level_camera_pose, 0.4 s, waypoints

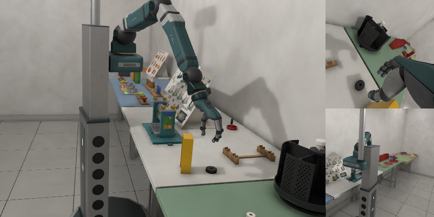R 203 394 1097, -1 100 1, 57 1 -82, 53, tips 15 13 124, 21 81 125, 4 81 125. Base. Camera 1389, 2 26 96, 100 -6 0
R551598524499600501557501418053t500500500i500500500m500500500 B500500500

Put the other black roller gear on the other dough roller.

R556622522500600500558500419054
